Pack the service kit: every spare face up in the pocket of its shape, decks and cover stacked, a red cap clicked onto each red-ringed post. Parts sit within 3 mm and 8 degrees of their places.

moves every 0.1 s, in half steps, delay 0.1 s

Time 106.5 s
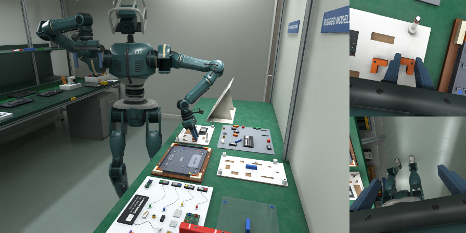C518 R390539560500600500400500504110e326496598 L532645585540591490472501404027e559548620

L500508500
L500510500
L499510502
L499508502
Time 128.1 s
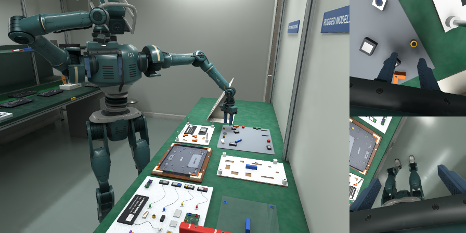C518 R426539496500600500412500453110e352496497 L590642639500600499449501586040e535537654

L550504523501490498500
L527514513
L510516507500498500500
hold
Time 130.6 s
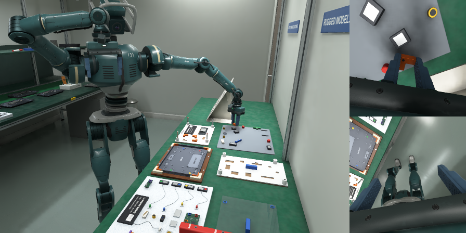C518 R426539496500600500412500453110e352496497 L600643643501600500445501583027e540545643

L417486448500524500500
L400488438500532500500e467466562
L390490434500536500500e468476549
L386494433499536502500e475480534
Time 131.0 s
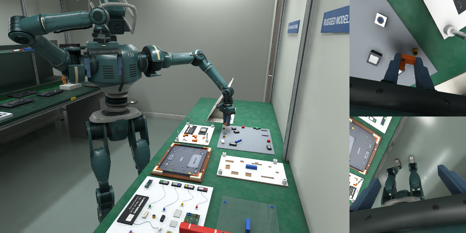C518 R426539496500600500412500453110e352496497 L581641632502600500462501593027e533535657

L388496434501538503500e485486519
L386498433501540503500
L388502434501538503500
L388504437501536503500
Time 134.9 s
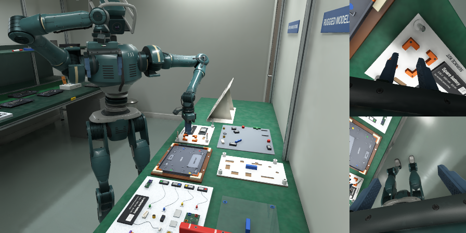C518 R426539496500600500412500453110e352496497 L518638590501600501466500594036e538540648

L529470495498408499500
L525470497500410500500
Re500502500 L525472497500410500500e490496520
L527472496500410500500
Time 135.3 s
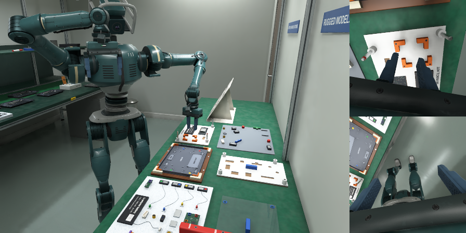C518 R426539496500600500412500453110e352496497 L524631590501600500414501551036e536537652

L525472495500410500500
L523474498500408500500
L524474496498410499500
L524474496498410499500
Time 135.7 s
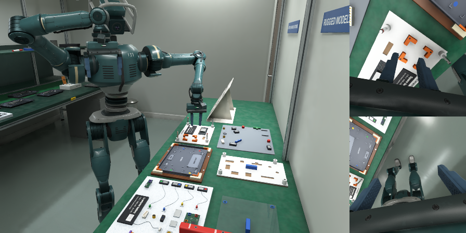C518 R426539496500600500412500453110e352496497 L530625589500600500401500484036e535536655

L524474496500410500500
L524474496500410500500
L523476498500410500500
L523476498500408500500e498504506
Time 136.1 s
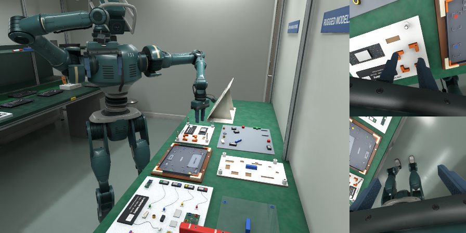C518 R426539496500600500412500453110e352496497 L535619588501600500434500425036e533535657

L524472496500408500500e498506506
L524472496500412500500e497502505
L527472496498410499500e498500503
L529470495498408499500e499502502
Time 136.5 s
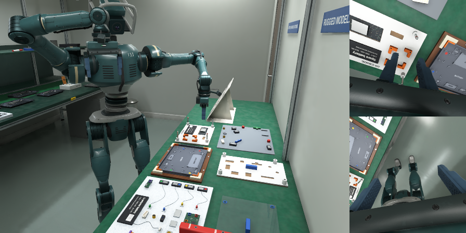C518 R426539496500600500412500453110e352496497 L540613588500600500497500400036e533536658

L531466496500410500500
L531464496500410500500
L534460496500410500500
L538458493500412500500
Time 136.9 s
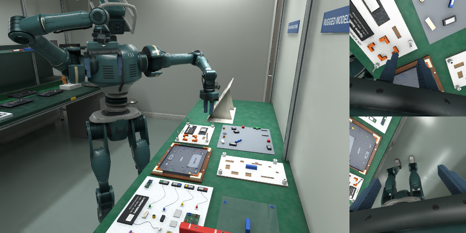C518 R426539496500600500412500453110e352496497 L546606587501600500562500422036e532536659

L538460493500418500500
L532464495498430499500
L527470496498446499500
L518478498500464500500
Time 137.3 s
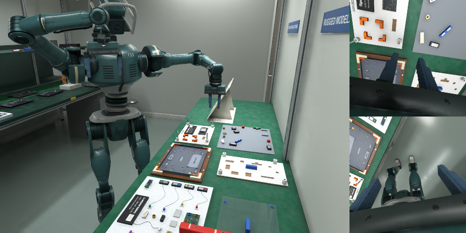C518 R426539496500600500412500453110e352496497 L554597586501600500596499472036e533536657

L510488499500482500500
L504496500500492500500
hold
hold
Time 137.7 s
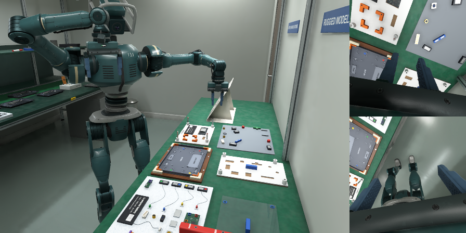C518 R426539496500600500412500453110e352496497 L557594586500600500599500490036e534535656

R500502500 L500502500
R500510500e500510500 L500512500e501514498
R500524500e500524500 L500524500e501530498
R500538500e500536500 L501536498e501538498
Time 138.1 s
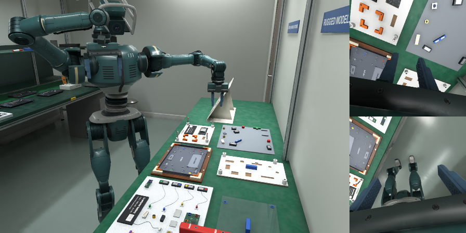C518 R426541496500600500412500453110e352497497 L557596586500600500599500490036e534537656

R500548500e498542499 L500548500e501540498
R500550500e499544497 L500550500e500540500
R500544500e501542498 L500544500e500540500
R500536500e500538500 L500538500e500538500
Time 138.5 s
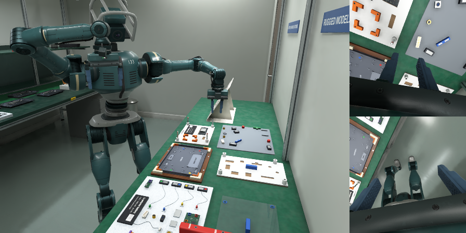C518 R426551496500600500412500453110e352506496 L557606585500600500599500489036e534545656

R500538500e500538500 L500538500e500538500
R500538500e500538500 L500538500e500538500
R500536500e500538500 L498538499e500538500
R500536500e500536500 L500536500e500538500
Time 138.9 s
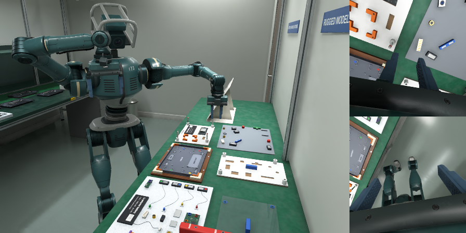C518 R426560496500600500412500453110e352514496 L557614585500600500599500489036e534554656

R500534500e502536501 L500534500e500536500
R500536500e502538501 L500536500e500538500
R500532500e501536503 L499532502e500540500
R500520500e501526503 L500518500e500532500
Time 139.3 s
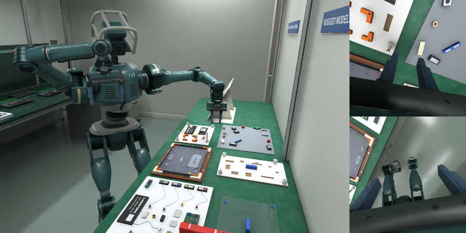C518 R426568496500600500412500453110e352523496 L557622585500600500599500489036e534562656

hold
R500500500
hold
hold
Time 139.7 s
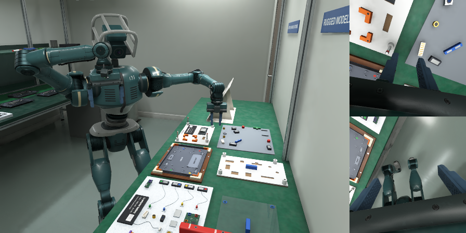C518 R426569496500600500412500453110e352526497 L557624585500600500599500489036e534566656

hold
L509516497500498500490
L522534493500496500500
L534554488500494500500
L540564486500490500500
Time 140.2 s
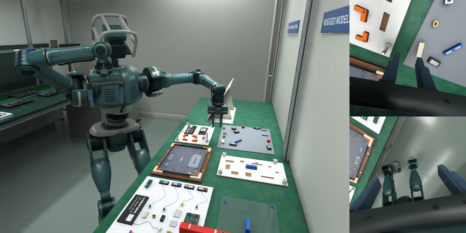C518 R426569496500600500412500453110e352526497 L559627585500600500600500491026e535566655

L539564487500492500500
L534556488501494498500
L520542494
L508528498498498499500
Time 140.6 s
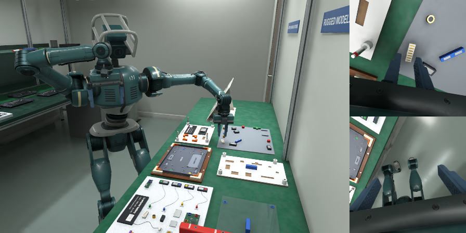C518 R426569496500600500412500453110e352526497 L567641582500600501600500497026e539568648

L503516499
hold
hold
hold
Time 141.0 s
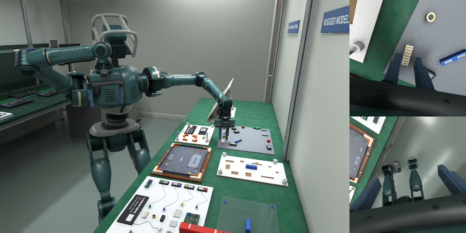C518 R426569496500600500412500453110e352526497 L569645581501600500600499498026e539568646

L498504503500502500500
L497508505497504501500
L497512505
L497514501
L498514499
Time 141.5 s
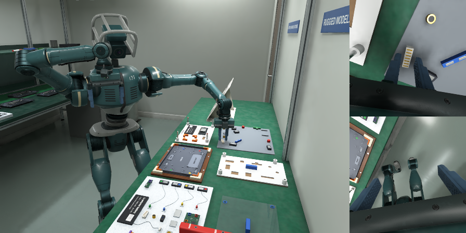C518 R426569496500600500412500453110e352526497 L568646582500600499600500496026e539568647

L500512500
hold
hold
L501500498500500500474
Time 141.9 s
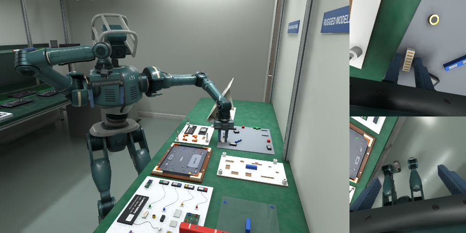C518 R426569496500600500412500453110e352526497 L568649582500600499600500496026e539568647

hold
hold
hold
hold
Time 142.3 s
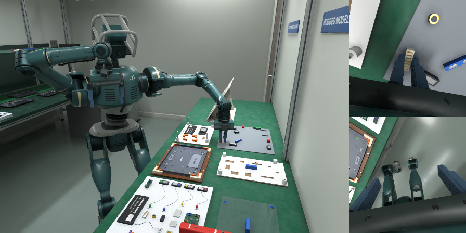C518 R426569496500600500412500453110e352526497 L568649582500600499600500496014e539568646

hold
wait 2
L499482502
L492466505500502500500
L463470521500510500500
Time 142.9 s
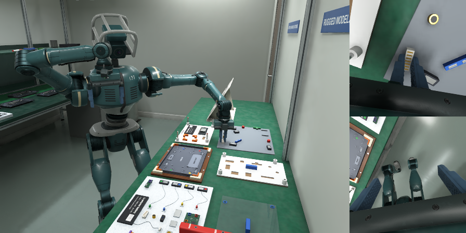C518 R426569496500600500412500453110e352526497 L568647582500600499600500496013e539568647

L433486540502520501500
L416494548502524501500
L414500549502526501500e464488560
L424502544502520501500e465492551
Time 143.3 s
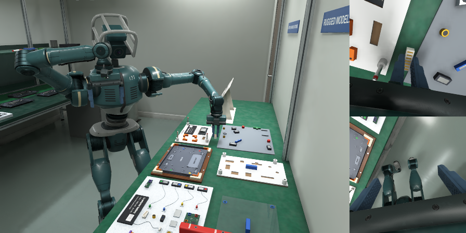C518 R426569496500600500412500453110e352526497 L556643589501600499599499484013e533565657

L439506535500514500500
L464514522
L485520509
L496516502
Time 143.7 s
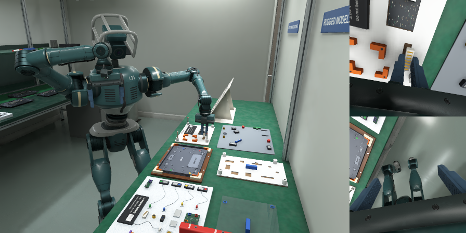C518 R426569496500600500412500453110e352526497 L542644597501600499596499473013e527564665

hold
hold
hold
L501502498501502503500
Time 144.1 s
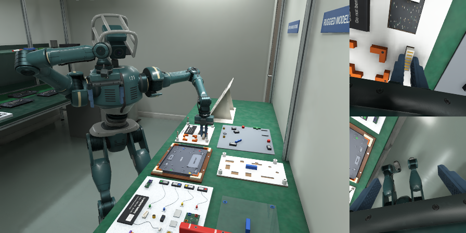C518 R426569496500600500412500453110e352526497 L542647597501600500596499473013e528563665

L501506498
L500506500
L500506500
L500508500
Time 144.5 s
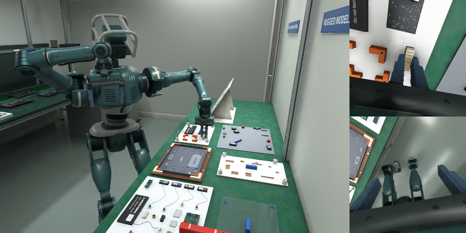C518 R426569496500600500412500453110e352526497 L542648597499600500596501472013e528564664

L500510500
hold
hold
hold
L500500500500502500510
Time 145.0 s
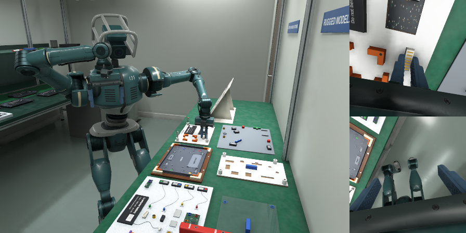C518 R426569496500600500412500453110e352526497 L542649597499600500596500472013e529564664

L500500500500502500509
hold
hold
L500490500
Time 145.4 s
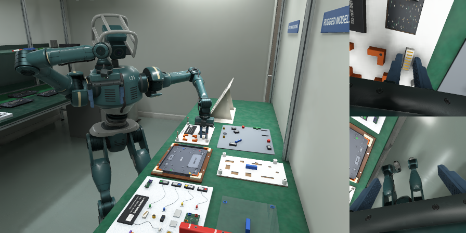C518 R426569496500600500412500453110e352526497 L542649597499600500596500471022e529564664

L500470500
L500444500
L501418498
L514418475499512497504
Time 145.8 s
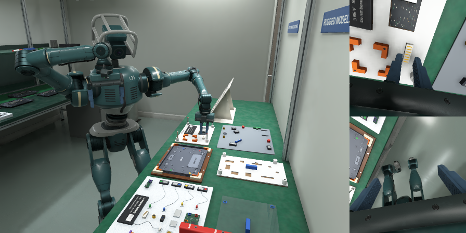C518 R426569496500600500412500453110e352526497 L542640597499600500596500471022e527563666

L533440438499536490500
L548468405500554486500
L556488388499564483500
L557498387500566481500
